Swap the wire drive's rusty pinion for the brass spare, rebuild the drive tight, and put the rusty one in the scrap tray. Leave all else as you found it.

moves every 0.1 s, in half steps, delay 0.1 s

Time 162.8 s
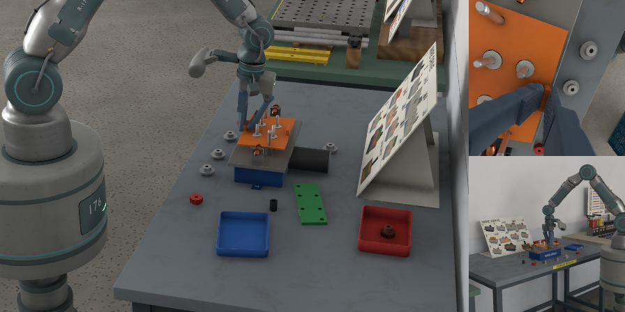C528 R509718689493600502403492523007e447589668

hold
R498496499500500500500
hold
hold
hold
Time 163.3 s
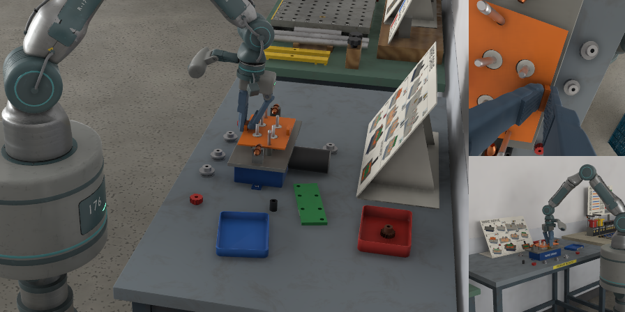C528 R509718689493600502403492523007e447589668

R497498498500500500513
hold
hold
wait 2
R496486499
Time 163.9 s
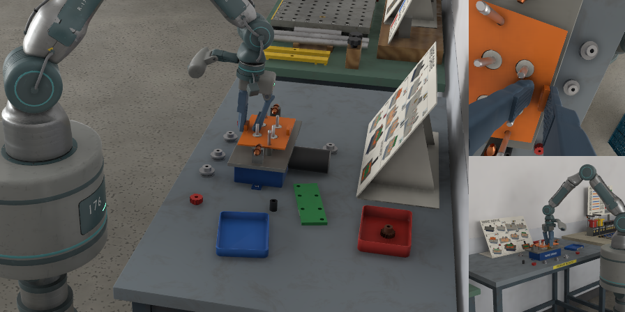C528 R509718689493600502403492523020e447589668

R493468500
R486446503500514500500
R483430508498534499500
R477444514498562499500
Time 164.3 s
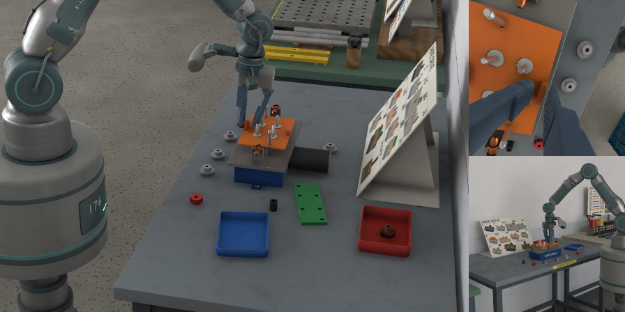C528 R507711689493600502405492529020e440584667

R470474521499586497526
R466504523499600497500
R466516523499604497500
R466536523501600498500
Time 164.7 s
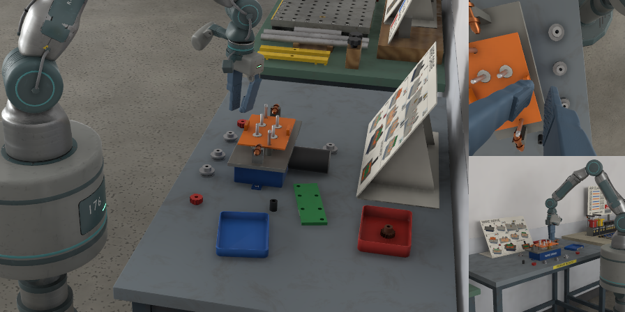C528 R501708694497600504447495585039e435581668

R467560521503596499500
R471580519504584501500
R476588515504570501500
R481576511504550498500
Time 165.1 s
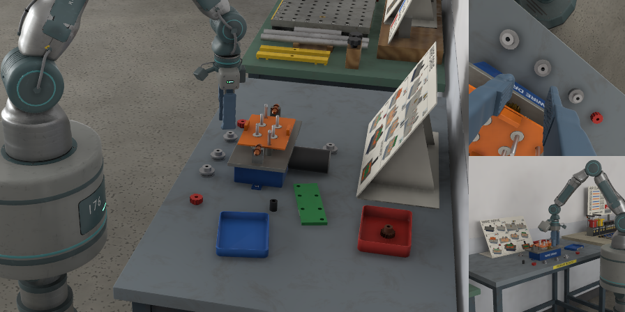C528 R495721698500600507500493600046e440585672

R484554506501534498500
R491528503501520498500
hold
hold
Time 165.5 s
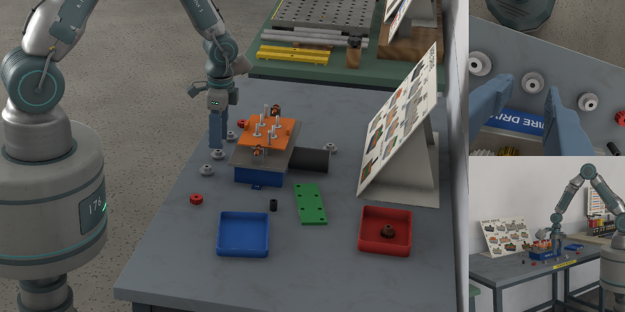C528 R493731699501600507523493597046e443588674

R498496499
hold
R497512498
R498530496
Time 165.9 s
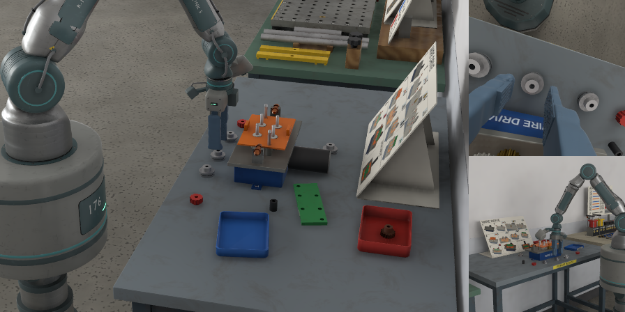C528 R493731699502600507522492597046e444588675

R498544496
R498544499
R497530498
R496510495
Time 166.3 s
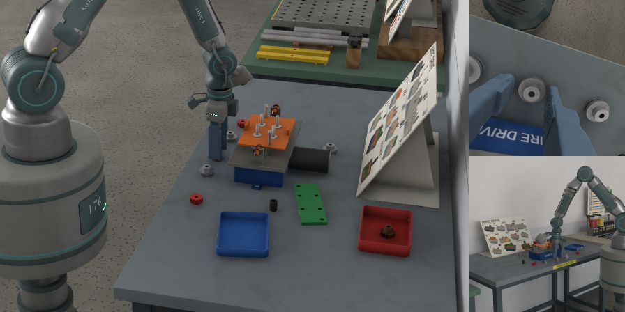C528 R493741699501600507522493597046e449593677

hold
R498496496
hold
R498498499500500500460
R498498499500500500460
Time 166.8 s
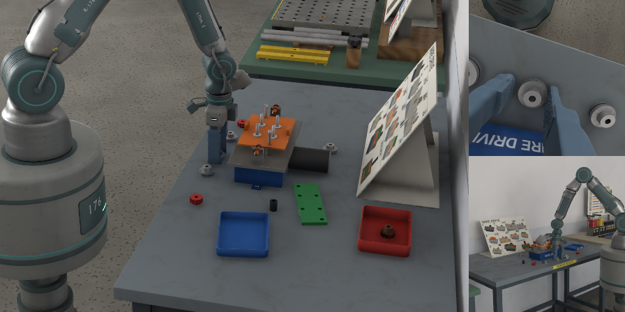C528 R493741698502600507522492597046e450593677

R498498499501500498460
hold
R497496501502500501490
R496496499502500501490
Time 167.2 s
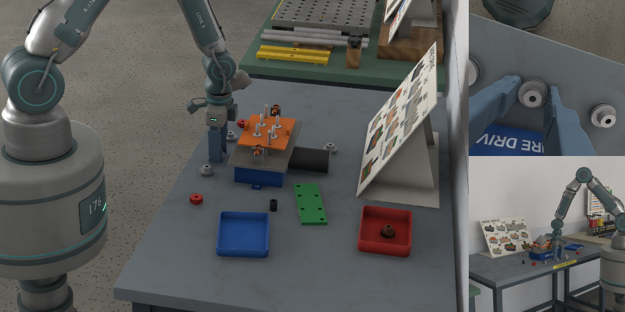C528 R493741698502600508522492597037e450593676

R497492498500500500490
R497476498
R498460499
R498452499
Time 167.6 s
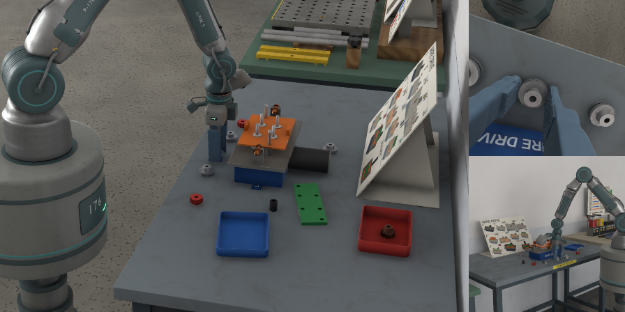C528 R493738698502600508522492597037e447591675

R498460499
R498476499
hold
hold
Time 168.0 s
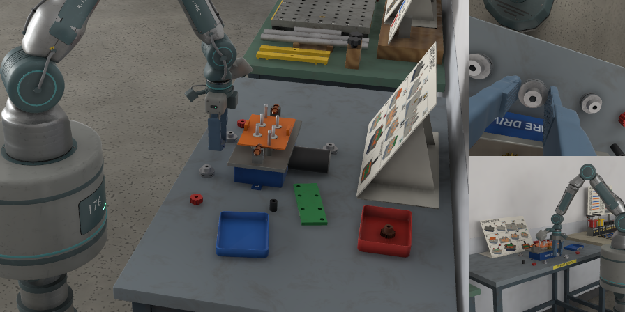C528 R493732698502600508522492597037e444588674

hold
R506478499
R514458497
R527432496
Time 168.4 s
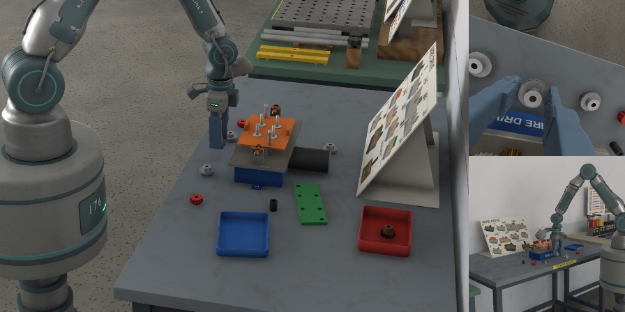C528 R495727698502600508522492597037e442587673

R537416495
R548406496
R558410495
R576432492
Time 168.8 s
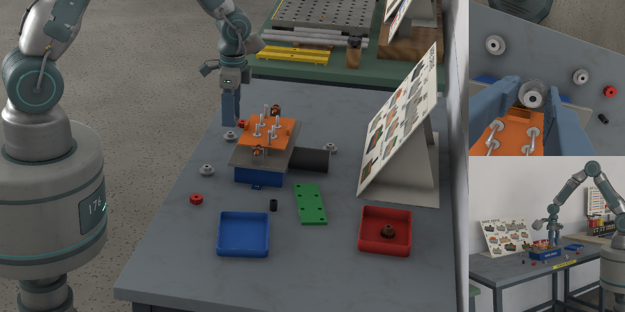C528 R504711698502600508522492597037e437583669

R594456492
R601480492498500499500
R594494494
R568506494
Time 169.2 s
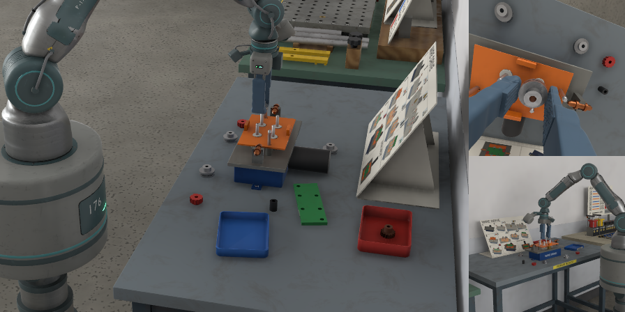C528 R524705697501600507522493597037e447589669

R541514496
R517510496
hold
hold
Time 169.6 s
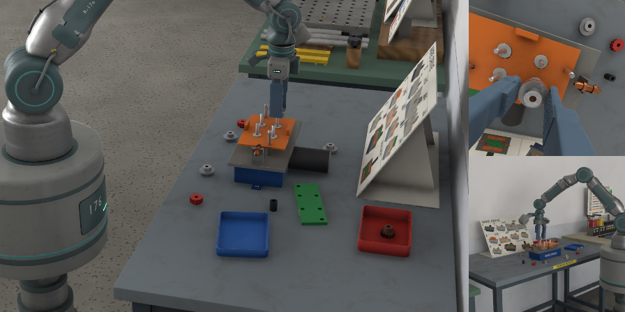C528 R530708696502600507522493597037e452593670

hold
hold
R497500498
R497502498
R496504499
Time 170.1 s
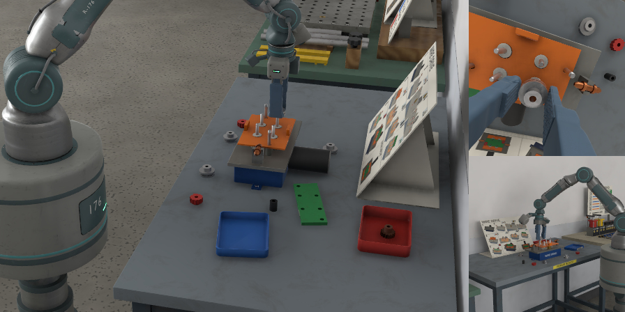C528 R530708696502600507522493597037e452593670

R497506501
R498508499
R497510498
R497510498
